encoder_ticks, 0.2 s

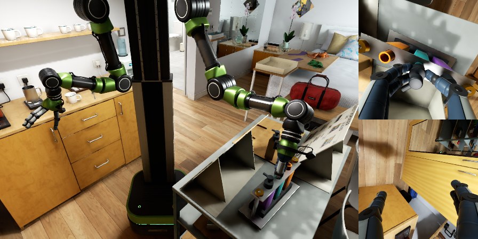R joints 47 -18 132 -12 -112 -21, 301 -482 198, 45 -45 -77, 74 -29 61, 126, tips 0 -75 146, 12 74 147, -12 74 147. L joints 38 29 72 34 -87 111, 571 533 164, -5 4 -100, 83 -55 -7, 22, tips 0 20 144, 12 -20 146, -12 -19 146. Torso joints 813. Base. Camera 1130 156 744, -85 1 -53, 1 100 0
2580,1846,3550,1907,772,1811,126,0,-75,146,12,74,147,-12,74,147,2477,2378,2864,2435,1053,3313,22,0,20,144,12,-20,146,-12,-19,146,813,0,0,2048

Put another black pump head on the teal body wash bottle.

2579,1846,3551,1907,771,1812,126,0,-75,146,12,74,147,-12,74,147,2481,2447,2747,2465,869,2981,7,0,4,138,12,-5,141,-12,-5,141,813,0,0,2048
